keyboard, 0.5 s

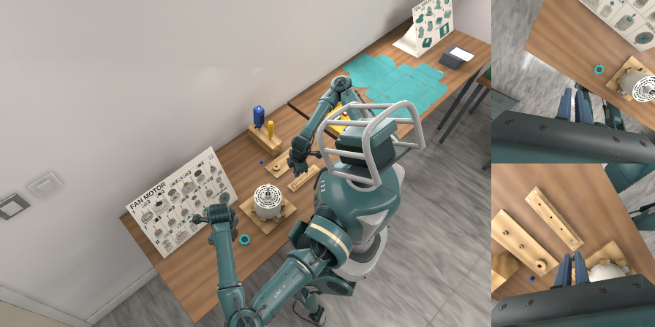R 177 1243 817, 0 100 0, 24 0 -97, 8. L -109 1068 429, 0 100 0, 47 0 88, 9. Base. Camera 2147, -3 82 58, 100 4 0

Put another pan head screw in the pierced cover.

R> a87 r44 s75 q7 x8
